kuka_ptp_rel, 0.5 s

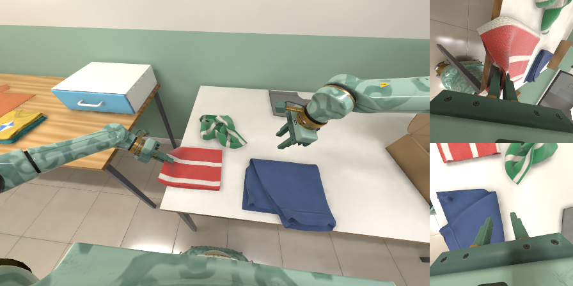R joints 121 46 -126 114 -104 60 -44, 490 -191 180, 20 20 -96, 98 1 21, 39. L joints 54 60 -72 92 136 -63 23, 446 228 45, 0 -73 -68, 0 -68 73, 7. Torso joints 314. Base. Head 6 51. Camera 151 7 563, 62 6 -78, 10 -100 0

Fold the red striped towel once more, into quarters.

R: PTP_REL {A1 0.19, A2 0.09, A3 0.03, A4 0.15, A5 0.02, A6 0.12, A7 -0.01}
L: PTP_REL {A1 12.87, A2 -0.19, A3 -8.08, A4 11.61, A5 -16.03, A6 -1.59, A7 24.61}
L: GRIP(5.4)
SET_torso({t1 -0.9})
